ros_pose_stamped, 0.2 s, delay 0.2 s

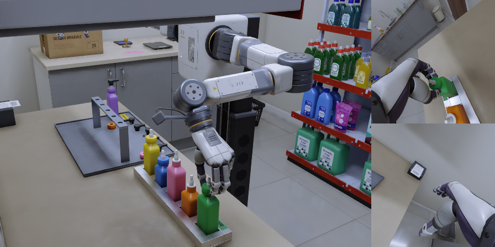R 491 -434 325, 0 0 -100, 100 0 0, 96, tips 15 -12 123, 21 106 124, 4 106 125, -13 107 122, -28 104 102. L 398 672 147, 0 -1 -100, 19 -98 1, 24, tips 16 -27 124, 24 -67 125, 6 -65 124, -10 -40 62, -21 -39 56. Base. Camera 792 1346 640, -40 -83 -39, -90 43 1
right_pose: {position: {x: 0.4911, y: -0.4344, z: 0.3249}, orientation: {x: -0.707, y: -0.707, z: 0.000, w: 0.000}}
right_gripper: {position: 0.0960}
right_thumb: {thumb_x: 0.0150, thumb_y: -0.0120, thumb_z: 0.1231}
right_index: {index_x: 0.0211, index_y: 0.1056, index_z: 0.1242}
right_middle: {middle_x: 0.0040, middle_y: 0.1063, middle_z: 0.1253}
right_ring: {ring_x: -0.0125, ring_y: 0.1067, ring_z: 0.1216}
right_little: {little_x: -0.0281, little_y: 0.1044, little_z: 0.1022}
left_pose: {position: {x: 0.3981, y: 0.6720, z: 0.1467}, orientation: {x: 0.996, y: 0.093, z: -0.002, w: 0.003}}
left_gripper: {position: 0.0237}
left_thumb: {thumb_x: 0.0156, thumb_y: -0.0272, thumb_z: 0.1238}
left_index: {index_x: 0.0239, index_y: -0.0669, index_z: 0.1252}
left_middle: {middle_x: 0.0060, middle_y: -0.0650, middle_z: 0.1244}
left_ring: {ring_x: -0.0099, ring_y: -0.0399, ring_z: 0.0624}
left_little: {little_x: -0.0213, little_y: -0.0394, little_z: 0.0564}
base: {forward: 0.0000, left: 0.0000, turn_left: 0.000}

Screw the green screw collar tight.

right_pose: {position: {x: 0.4917, y: -0.4342, z: 0.3248}, orientation: {x: -0.707, y: -0.707, z: 0.000, w: 0.000}}
right_thumb: {thumb_x: 0.0149, thumb_y: -0.0120, thumb_z: 0.1231}
left_pose: {position: {x: 0.3982, y: 0.6720, z: 0.1466}, orientation: {x: 0.939, y: -0.344, z: -0.001, w: 0.003}}
left_gripper: {position: 0.0089}
left_thumb: {thumb_x: 0.0166, thumb_y: -0.0456, thumb_z: 0.1190}
left_index: {index_x: 0.0225, index_y: -0.0550, index_z: 0.1223}
left_middle: {middle_x: 0.0059, middle_y: -0.0574, middle_z: 0.1217}
left_ring: {ring_x: -0.0099, ring_y: -0.0399, ring_z: 0.0584}
left_little: {little_x: -0.0209, little_y: -0.0395, little_z: 0.0536}
base: {forward: 0.0000, left: 0.0001, turn_left: 0.000}
